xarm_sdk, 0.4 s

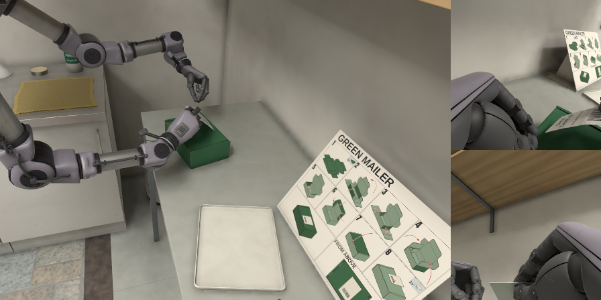R 561 3 170, 65 73 -20, 53 -24 81, 0, tips 15 40 123, 21 50 125, 5 52 125, -12 43 55, -28 40 51. L 632 122 155, -29 -65 -71, -85 51 -12, 0, tips 15 -41 124, 21 -51 125, 5 -49 125, -12 -41 60, -27 -38 55. Base. Camera 199 -893 722, 40 71 -59, 89 -45 7
right.set_servo_cartesian([561.4, 3.3, 170.3, 104.1, -33.0, 130.8])
right.set_gripper_position(0)
right.move_thumb(15.2, 39.7, 123.5)
right.move_index(20.6, 49.7, 124.6)
right.move_middle(5.0, 52.4, 124.8)
right.move_ring(-11.8, 43.5, 55.3)
right.move_little(-27.7, 39.9, 50.9)
left.set_servo_cartesian([631.8, 122.4, 155.3, -170.0, -44.1, -128.1])
left.set_gripper_position(0)
left.move_thumb(14.7, -41.0, 123.7)
left.move_index(20.8, -51.3, 125.2)
left.move_middle(5.0, -49.1, 124.9)
left.move_ring(-11.5, -41.3, 60.2)
left.move_little(-27.3, -38.4, 54.8)
base.move(0.0, 0.0, 0.0)

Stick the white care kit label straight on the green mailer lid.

right.set_servo_cartesian([561.3, 5.5, 147.0, 108.0, -28.9, 131.0])
right.set_gripper_position(5)
right.move_thumb(17.0, 49.3, 120.2)
right.move_index(19.7, 40.4, 120.6)
right.move_middle(5.0, 50.1, 123.7)
right.move_ring(-11.6, 42.8, 55.6)
right.move_little(-27.3, 39.2, 51.4)
left.set_servo_cartesian([636.6, 114.5, 149.3, -170.0, -44.1, -128.1])
left.move_thumb(15.6, -44.9, 122.6)
left.move_index(20.7, -49.0, 124.3)
left.move_middle(5.0, -49.1, 124.3)
left.move_ring(-11.5, -41.6, 60.0)
left.move_little(-27.3, -38.4, 54.9)
base.move(0.0, -0.2, 0.0)
